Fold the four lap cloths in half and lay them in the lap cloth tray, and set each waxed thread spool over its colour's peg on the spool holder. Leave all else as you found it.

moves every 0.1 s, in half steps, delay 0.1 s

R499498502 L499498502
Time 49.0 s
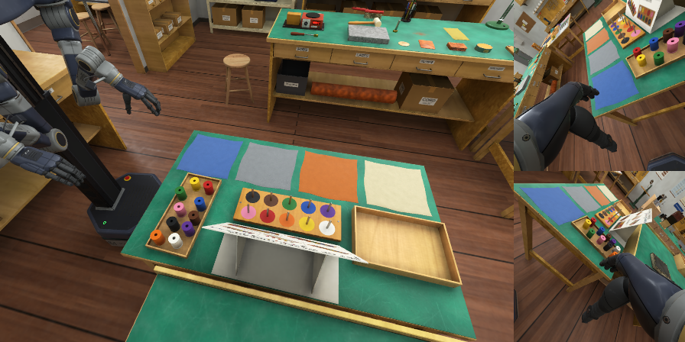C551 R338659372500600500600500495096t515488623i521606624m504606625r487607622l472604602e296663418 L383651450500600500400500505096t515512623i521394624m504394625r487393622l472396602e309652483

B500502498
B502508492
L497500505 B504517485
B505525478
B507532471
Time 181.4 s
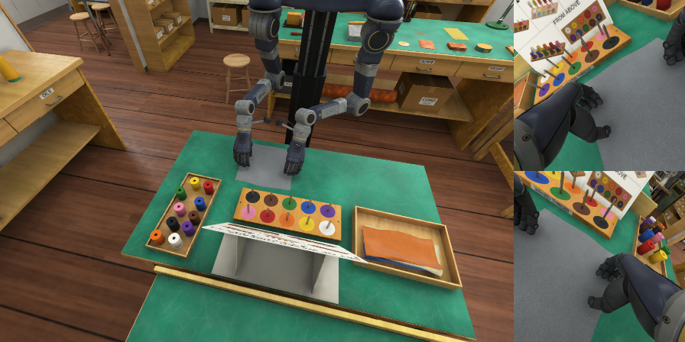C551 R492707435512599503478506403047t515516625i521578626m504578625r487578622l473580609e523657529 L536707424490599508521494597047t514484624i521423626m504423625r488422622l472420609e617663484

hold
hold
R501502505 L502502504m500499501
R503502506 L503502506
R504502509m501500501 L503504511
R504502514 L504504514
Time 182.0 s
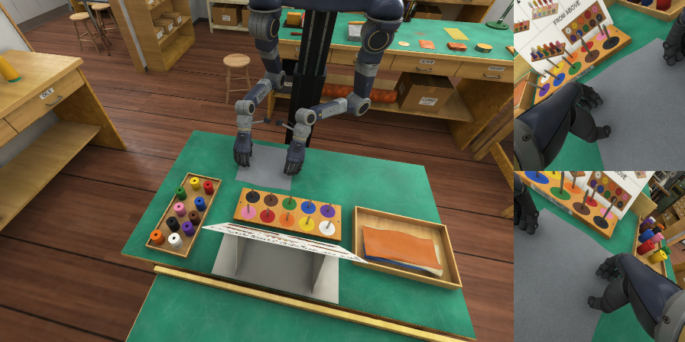C551 R492707436512599503478505403047t515516625i521578626m504579625r487578622l473580609e524657530 L536707425490599508521495598047t514484624i521423626m504421625r488422622l472420609e618663483

R503504518 L504504516
R507504520m500497500 L505504519
R508504523m500495500 L506504522m499505500
R508504523m500493500 L506504522m499507500
R506504522m500493499 L504504521m499508499
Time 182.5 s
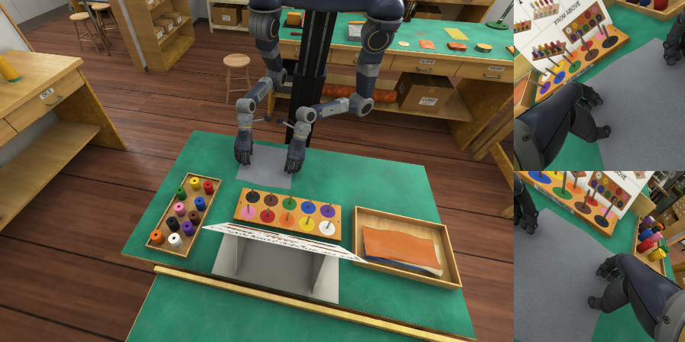C551 R492707439512599502478505403049t515516625i521578626m505582626r487578622l473580609e526655533 L537707428489599507521495598049t514484624i521423626m504417626r488422622l472420609e621662482

R504504521m499493499 L504506521m500508499
R504504521m499494499 L504504521m500508499
R505504519m499495499 L506504522
R505504519 L505504519
R505504519 L503504518503500499500
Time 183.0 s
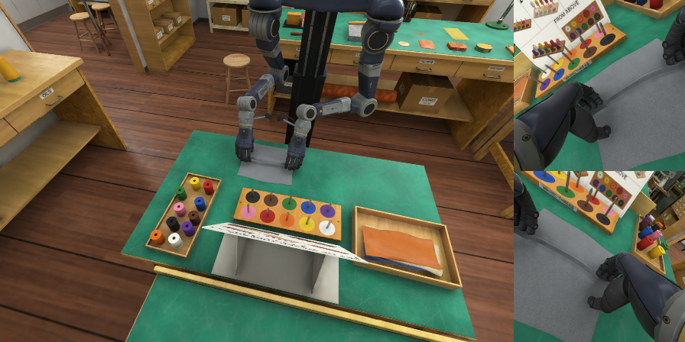C551 R494707443512599503478505402046t515516625i521578626m504576625r487579622l473580609e528653536 L538707433490599507522495598047t514485624i521423626m504423625r488422622l472420609e624662481

R503502518 L504504516
R503502515m500499500 L504504516m501505500
R502502513
R501502510 L501504510
Rm500499500 Lm500504499
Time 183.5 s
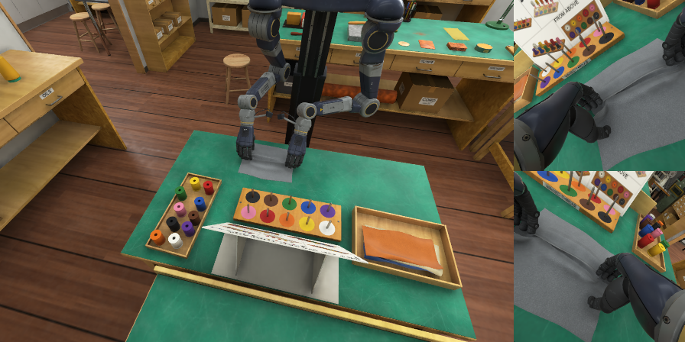C551 R494707446512599503478505403046t515516625i521578626m504576625r487578622l473580609e529652538 L539707435490599507522495598047t514485624i521422626m504423625r488422622l472420609e625661480

Rm500499500 Lm500503499
Ri500499499m500499500 L501504505
Rm500500501
Ri500498500 Lm499501500
R501502503 L501502503
R500502500 L500502500
R498502496 L500502496
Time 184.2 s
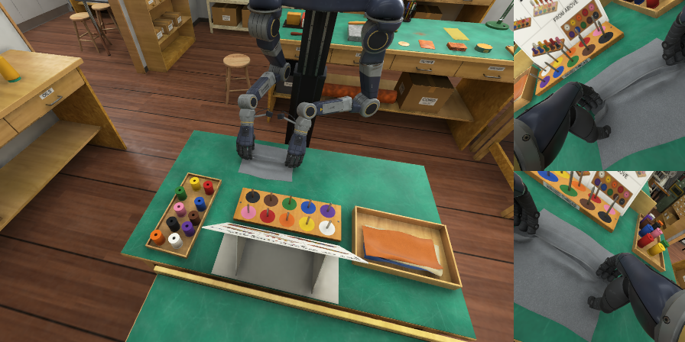C551 R494707447512599503478505403046t515516625i521577625m504577625r487578622l473580609e530652538 L539707436490599508522494597046t514485624i521422626m504424625r488422622l472420609e626661480

R498502492m500501500 L500502493m500500501
R497502489m500502500 L500500488
R498502487i500501500m500504500 L499500486m500496501
R498500487 L496502486
R497500489m500506501 L497502489m499494501
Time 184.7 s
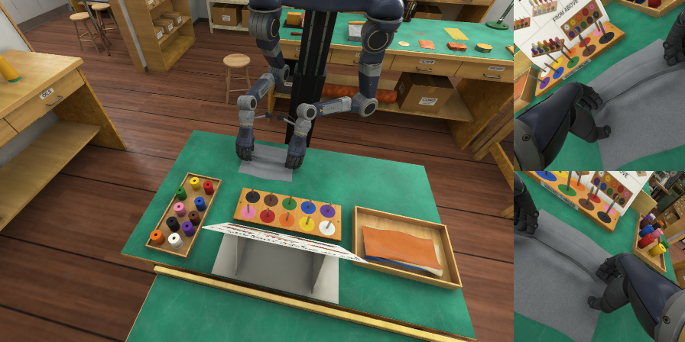C551 R494707444512599503478506403045t515516625i521577625m504575624r487578622l473580609e528654535 L538707433490599508522494597045t514485624i521422626m504427624r488422622l472420609e623662482

R498500492 L499500490m499493502
R500500493m500505501 L500500493m500493502
R499502495 L500502496m500493502
R499502497m500504501 L499502497
Lm500492501
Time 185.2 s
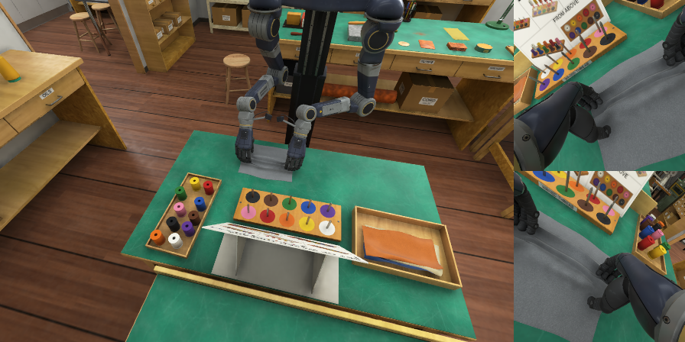C551 R493707442512599503478506403047t515515625i521577625m504577625r487578622l473580609e527655534 L538707431490599508521494597046t514485624i521422626m504425625r488422622l472420609e622662482

R499502497
Lm500492501
Rt500502499
Rm500504502
R501502503
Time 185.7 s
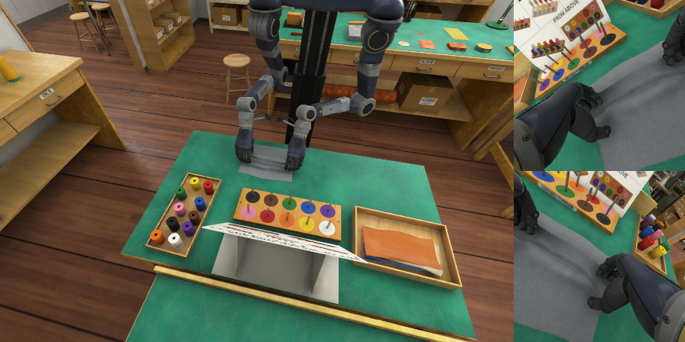C551 R493707442512599503478506403047t515516624i521577625m504578625r487578622l473580609e527655534 L538707431490599508521494598047t514485624i521422626m504422625r488422622l472420609e622662482

R501502505t499501500 L501502503
R502502508t499500500 L503502506m500495502
R503502511t500499501 L502502508
R503504511 L501502510
R502504513m499500500 L503504511m500498501
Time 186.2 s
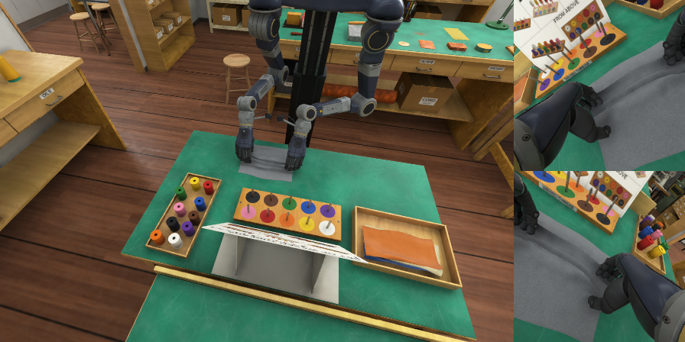C551 R493707443512599503478505403048t515516624i521577625m504581626r487578622l473580609e528654535 L538707432490599508521494598049t514485624i521422626m504419626r488422622l472420609e623662482

R503504511 Lm500500501
Rm499496499 Lm500502500
Rm500495499 Lm500504500
Rm500494499 Lm500505500
R501504505m500494500 Lm500506500
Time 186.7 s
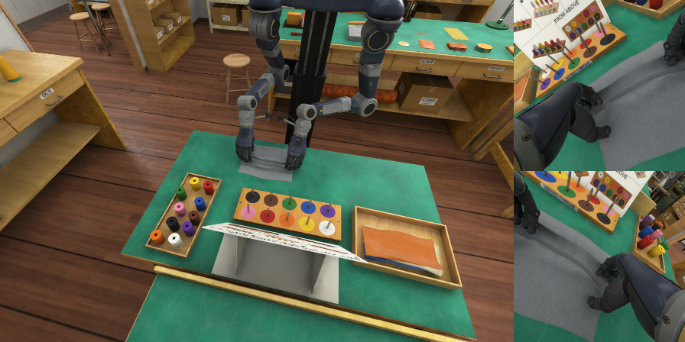C551 R494707444512599503478505403048t515516625i521577625m504581626r487578622l473580609e528653536 L538707432490599507521495598050t514485624i521422626m504417626r488422622l472420609e624662481

Rt500502500i500498500m500494500r500498500l500498500 Lt501497500i500502500m500506499r500502500l500502500
R501502505t500504500m500499500r500495500l500495500 Lt501496500m500502499r500504500l500505500
R501502505498500499500t501513498i500493499m500497499r500495500l500495500 L500502504500500500500t501487498i500507499m500504499r500504500
R501502503t500502500i500499500 L500502504t502476495i500513498m500508499r500504500
Rt500509498i500495499m500495499r500496500l500497500 L500502504499500502500t500498500i500503500m500505500l500502500
R500500500497500501500t501519495i500489498m500492499r500496500l500496500 L501502503497500501500m500505501
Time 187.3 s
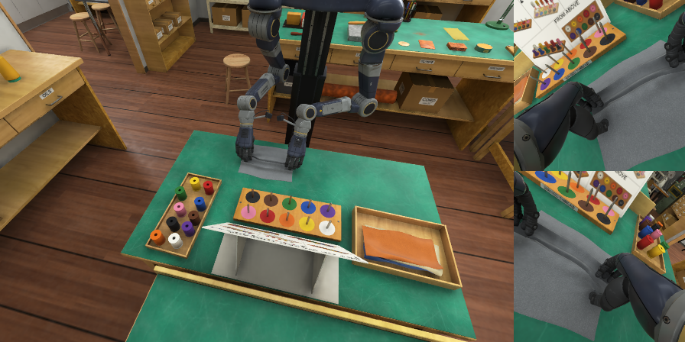C551 R494707444512599502478504402037t515523624i521573625m504577625r487573622l472575609e528653536 L538707433489599507521496598023t516467622i521432624m504424625r488427622l472425609e624662481

Rt503532489i499482496m500489498 L500500500t499509503i500498501m500504501r500503500l500503500
R502502501t503527489i499484496m500490498r500496500l500496500 Lm500505500
R500502500t502517493i500488497m500491498r500495500l500495500 L500502500499500502500t500498500i500504500m500506499r500504500l500504500
R500502500497500501500t500505499i500492498r500494500l500494500 L500502500497500501500i500503500m500506500
Rm500496500r500494500l500495500 L500502500497500501500t500496500i500504500m500505500r500504500l500504500
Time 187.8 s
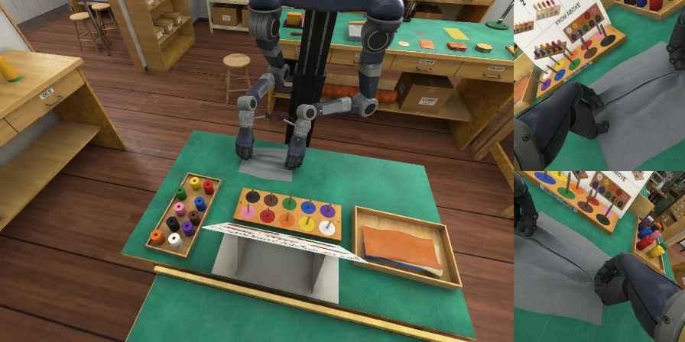C551 R493707443512599500478502402000t517550616i521560623m504565623r487567622l472569609e528653537 L538707432489599505522498598030t515475624i521432625m504428625r488431622l472429609e624662481

R502502501497500501500t500500501i500493498r500495500l500495500 Lm500505500
Ri500493499m500497501r500496500l500496500 L501502503497500501500t500496500i500504500m500506500r500504500l500504500
R499502502t500500501i500494499r500497500
R499502502498500499500t499498502i499495500r500497500l500498500 L500502500t500495499i500503499m500502499r500505500l500505500
R501504503t499496503i500497500r500497500l500498500 Lt501483495i500509497m500505498l500505500
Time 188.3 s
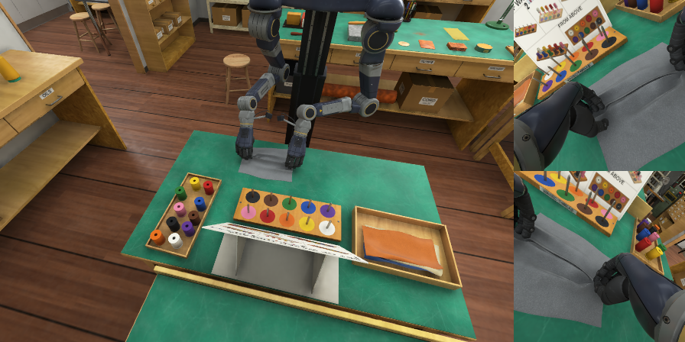C551 R493707443512599497478500402000t517548619i521558624m504561624r487560622l472562609e528653537 L538707431488599502522500598020t516470624i521437625m504433626r488437622l472434609e625662481

Rt499494503i500498500m500500501r500497500l500497500 Lt502473490i499514495m500508497r500504500
R502504504502500501500t499493504i500499500 L501500503t502480492i499511497m500507498
Rt499493503 Lt502483492i499510497m500507498r500502500l501502500
R501504503t498491503i500501500r500501500l500501500 Lt502485493
R499504502t498491503i500503501r500504500l500504500 L500500500t502487495m500505499r500502500l500502500
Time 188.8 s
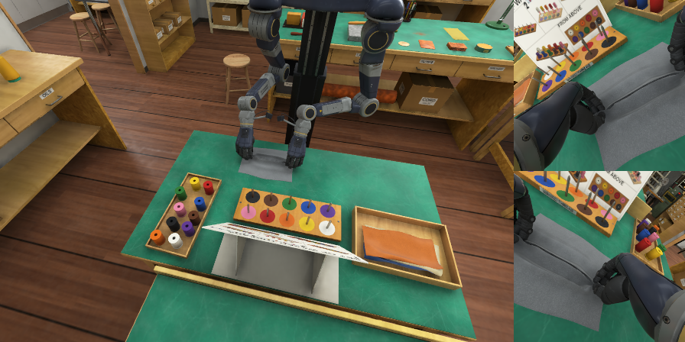C551 R494707442511599497478500402003t516541622i521557624m504561625r487557622l472559609e528653537 L538707431488599503522500598001t516456620i520442624m504438624r488440622l473439609e625662481

Rt499496502i500502501r500499500l500499500 Lt502483492i500513495m500506498r500503500l500502500
R499502502t500504499i500498499m500499500 L500500500m500506498
R500500500t501511496i500494498m500498499r500496500l501496500 Lt502485493r500503499l500502500
Lt502487494i500512496
Rt500505499 Lt501488495m500504499
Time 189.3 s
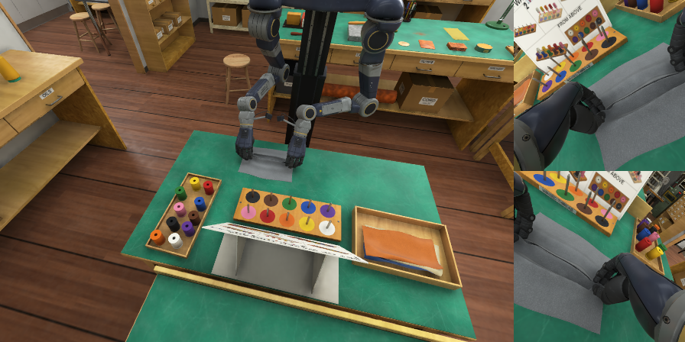C551 R493707442511599498478500402002t516542622i521557624m504560624r487556622l472558610e528653537 L538707431489599503522500598000t516456621i520441624m504440624r487442622l472442609e625662481

Rt500507498i500495499m500498500 Lt502485493i500513495m500505498
Rt502517493i499490497m501495499 L500502500t502479489i499517493m500507497r500502500
R500500500t503525487i499485494m501493497 Lt503478488
Rt503527486i499484493m501492497r500499500l500499500
R501502498i499483493 L501502498t503477488m501507497
Rt503527486r500498500 Li500518493l500501500
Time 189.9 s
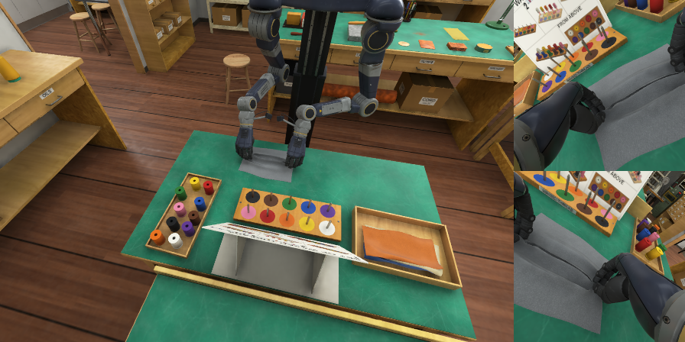C551 R493707442511599498478500402000t516544622i522557625m505558624r487555622l473557610e528653537 L538707431489599503522500598000t516456621i520441625m504441624r487444622l472442609e624662481

Rm500492497l500499500
Ri498482493l500498500 Lm500507498r500502500
Rt503527485r500499500
Ri497481492m500492497
Rr500499500l500499500 Lt502476488i498519493m500508497l500501500
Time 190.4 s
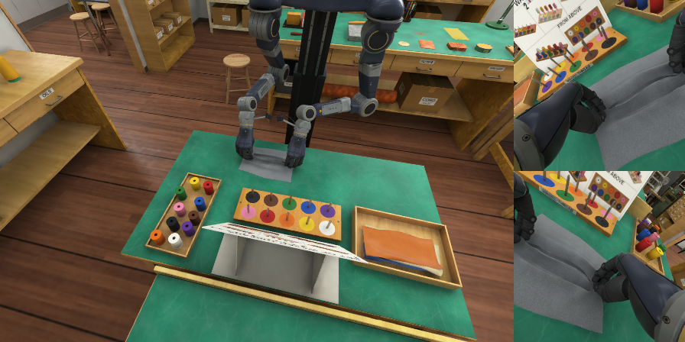C551 R493707442511599498478500402000t516546622i524557625m504557624r487553622l473555609e528653537 L537707431488599503522500598000t517456621i522441625m504441624r487444622l472443609e624662481

Rr500499500
R499502502 Lr501502499
Rt504526486 Lt502474487i497520492m500509497r501503499l500501500
hold
Lt502474486i497521491l500501500
R499498502i498480491 L503500502m501509496r500503500l501502500
R499494502 L504496500t503474486i500522491
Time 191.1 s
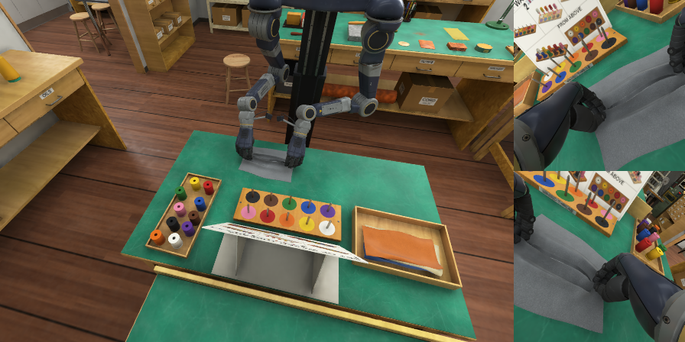C551 R493707442511599497478500402000t515546622i521557626m503557624r487552622l473554610e528653537 L537707431488599503522500598000t516455622i518441626m504442625r488446622l472445609e624662481

R500490500 L503490499
R500484500 L500484500
R500478500497500501500 L499478502
R501476503 L501476503497500501500t504474486
R501478503 L502478501
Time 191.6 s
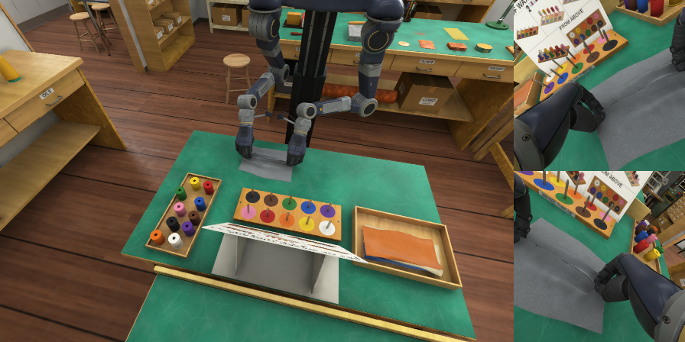C551 R493703442511599497478499402000t513546622i518558625m503557625r487552622l473554610e528653537 L537703431488599503522500598000t516455622i516441626m504443625r488448622l473447609e624662481

R502482501 L502482501
R502488501 L499488502m500509496
R502492501 L499492502
hold
Lr500501499
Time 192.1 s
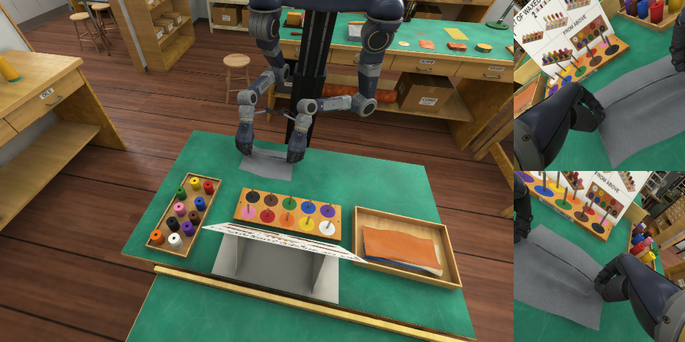C551 R494700442511599497478499402000t513546622i518557625m503557625r487552622l473554610e528653537 L537700431488599502522501598000t515455622i516441626m504443625r488448622l473447609e623662482

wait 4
L502500501
hold
hold
R499492502 L502494501
R501486503 L502486501
R501478503 L502476501
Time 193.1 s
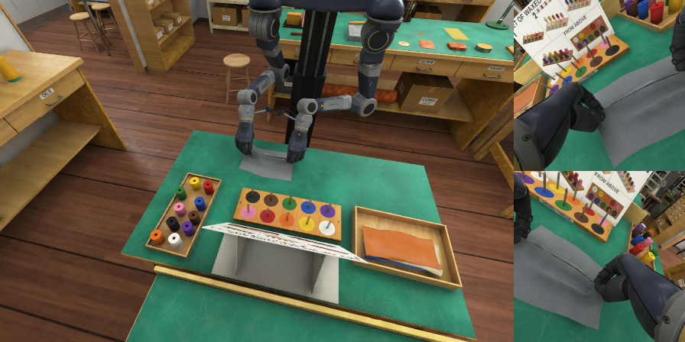C551 R494698442511599496478499402000t513546622i518558625m503557625r487552622l473554610e528653537 L538698431488599502522501598000t515455622i516441626m503443625r488449621l473447609e623662482

R501470503497500501500 L499468502497500501500
R502460501e507500495 L499462502
R502456501 L501456503
R502454501 L502454501
R501454503497500501500 L500456500497500501500
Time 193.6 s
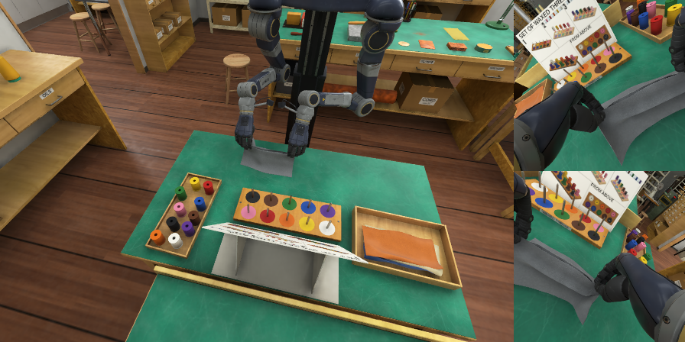C551 R494687442511599495478498402000t513546622i518557625m503557625r487552622l473554610e529653536 L537687431488599501522502598000t515455622i516441626m503443625r488449621l473447609e620662483

R501456503 L499456502
R502456501 L501456503
R502462501 L501462503498500499500
R501470503498500499500 L500470500
R502478501 L499478502
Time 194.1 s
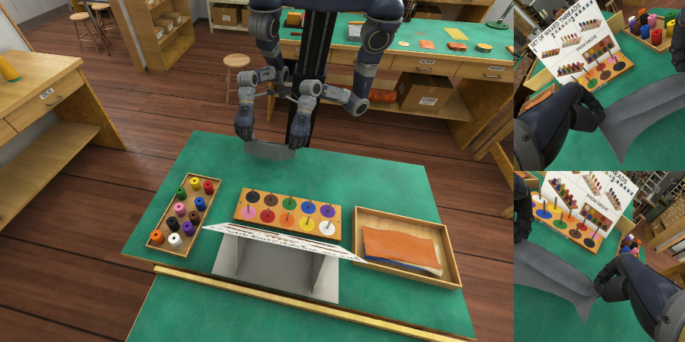C551 R494676442511599493478496403000t513546622i518557625m503557625r487552622l473554610e527654534 L537677431488599499522504598000t515455622i516441626m503443625r488449621l473447609e614663484

R502486501 L501486503
hold
L502498501499500502500
hold
hold
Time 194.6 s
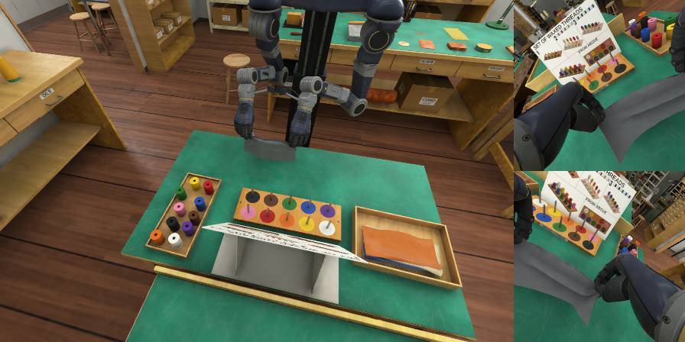C551 R494675442511599493478496403000t513546622i518557625m503557625r487552622l473554610e527655533 L537675431487599498522504598000t515455622i516441626m503443625r488449621l473447609e614663484

hold
R499498502
hold
R502498501499500502500
R502500501
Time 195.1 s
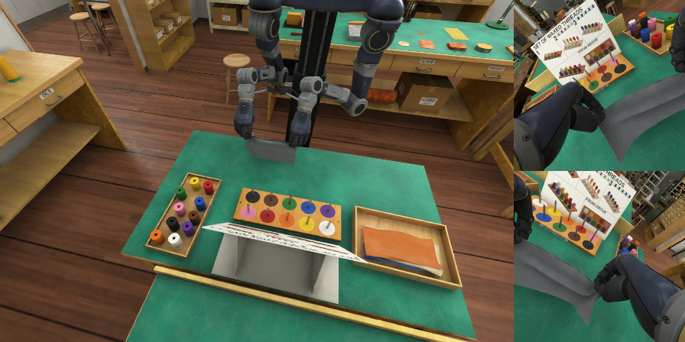C551 R494675442510599493478496403000t513546622i518557625m503557625r487552622l473554610e527655533 L537675431487599498522504598000t515455622i516441626m503443625r488449621l473447609e614663484

hold
hold
hold
hold
hold
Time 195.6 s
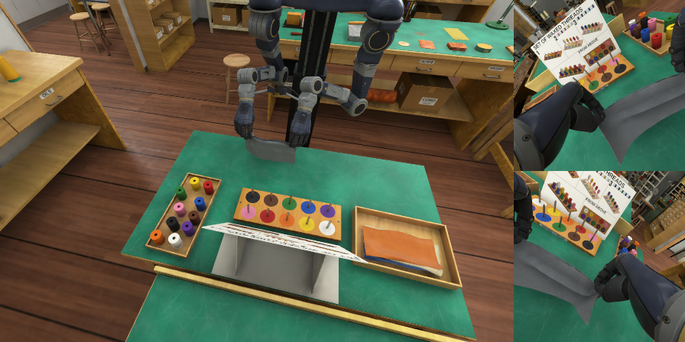C551 R494675442510599493478495403000t513546622i518557625m503557625r487552622l473554610e527655533 L537675431487599498522504598000t515455622i516441626m503443625r488449621l473447609e614663484

hold
hold
hold
hold
hold
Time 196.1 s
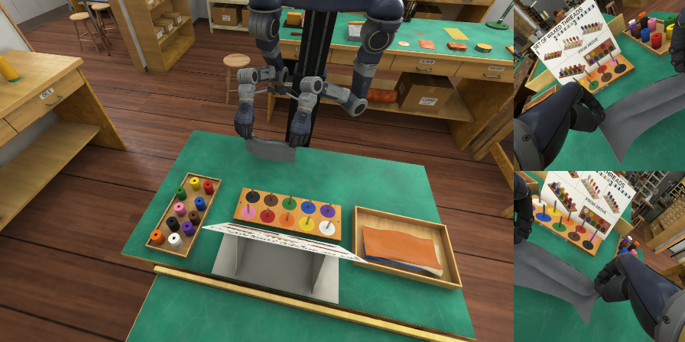C551 R494675442510599493478495403000t513546622i518557625m503557625r487552622l473554610e527655533 L537675431487599498522504598000t515455622i516441626m503443625r488449621l473447609e614663484

hold
hold
hold
hold
hold
hold
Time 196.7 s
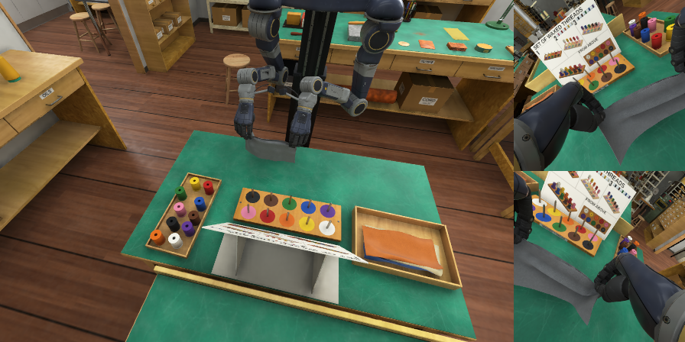C551 R494675442510599493478495403000t513546622i518557625m503557625r487552622l473554610e527655533 L537675431487599498522504598000t515455622i516441626m503443625r488449621l473447609e614663484

B500501500
B500508500
B500519500
B500530500
B500541500
B500550500
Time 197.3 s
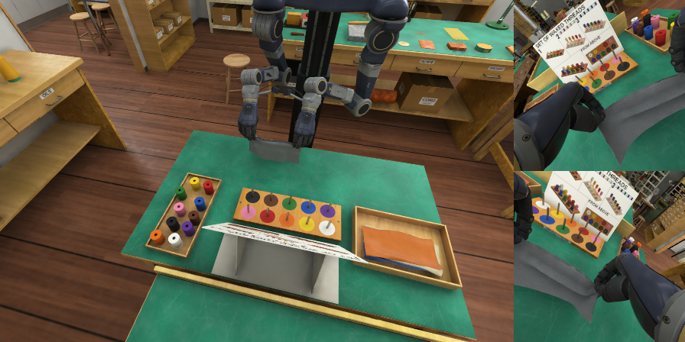C551 R500675440511599493478495403000t513546622i518557625m503557625r487552622l473554610e534655532 L544675429488599498522504598000t515455622i516441626m503443625r488449621l473447609e621663482

B500556500
B500560500
B500562500
B500562500
B500561501
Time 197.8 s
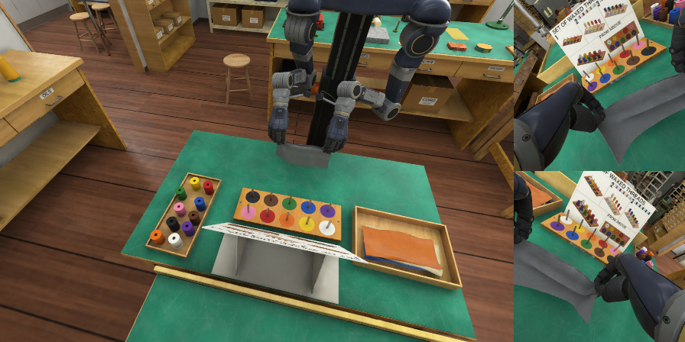C551 R532675433510599493478495403000t513546622i518557625m503557625r487552622l473554610e565655525 L576675422487599498522504598000t515455622i516441626m503443625r488449621l473447609e652663475

B500557501
B500550500
B500541500
B500531500
B500521500
